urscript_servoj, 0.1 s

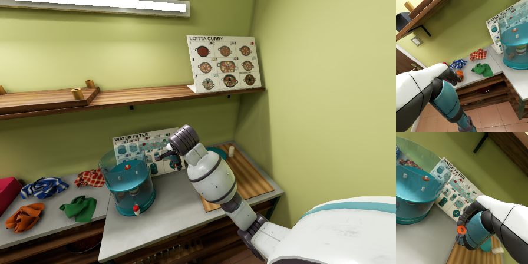R joints 31 21 -10 126 7 -108 20, 608 -251 266, 2 -11 -99, 99 -13 4, 20, tips 22 37 153, 34 77 155, 9 77 154. L joints 22 64 -8 129 49 -81 38, 550 372 286, 0 0 -100, -100 0 0, 119, tips 21 13 152, 30 -130 154, 6 -130 154. Torso joints 558. Base. Head -33 31. Camera 118 -49 761, 72 -47 -52, -55 -84 0
servoj([0.5439, 0.3639, -0.1761, 2.2064, 0.1304, -1.8846, 0.3536]) # right
rq_move(212) # right
set_thumb([0.022, 0.037, 0.153]) # right
set_index([0.034, 0.077, 0.155]) # right
set_middle([0.009, 0.077, 0.154]) # right
servoj([0.3825, 1.1138, -0.1405, 2.2500, 0.8624, -1.4176, 0.6677]) # left
rq_move(0) # left
set_thumb([0.021, 0.013, 0.152]) # left
set_index([0.030, -0.130, 0.154]) # left
set_middle([0.006, -0.130, 0.154]) # left
set_torso([0.558])
set_base([0.000, 0.000, 0.0000])
set_head([-0.5780, 0.5420])

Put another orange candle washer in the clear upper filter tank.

servoj([0.6743, 0.2927, -0.2590, 2.1420, 0.0779, -1.9523, 0.3839]) # right
rq_move(244) # right
set_thumb([0.022, 0.049, 0.150]) # right
set_index([0.032, 0.070, 0.153]) # right
set_middle([0.009, 0.072, 0.153]) # right
servoj([0.3784, 1.1146, -0.1366, 2.2499, 0.8645, -1.4136, 0.6676]) # left
